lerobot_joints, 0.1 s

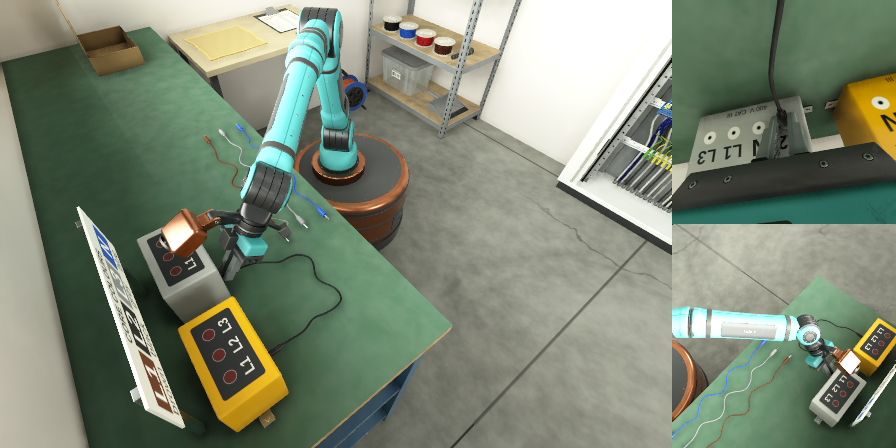R joints -63 23 80 -31 53 57, 554 781 56, 56 20 -80, -34 94 0, 11. Camera 432 1234 695, -18 -62 -77, -96 29 -1
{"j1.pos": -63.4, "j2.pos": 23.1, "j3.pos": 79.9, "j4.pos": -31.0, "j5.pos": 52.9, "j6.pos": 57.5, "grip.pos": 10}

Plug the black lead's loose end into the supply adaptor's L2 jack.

{"j1.pos": -63.5, "j2.pos": 23.0, "j3.pos": 80.0, "j4.pos": -31.0, "j5.pos": 53.0, "j6.pos": 57.5, "grip.pos": 21}
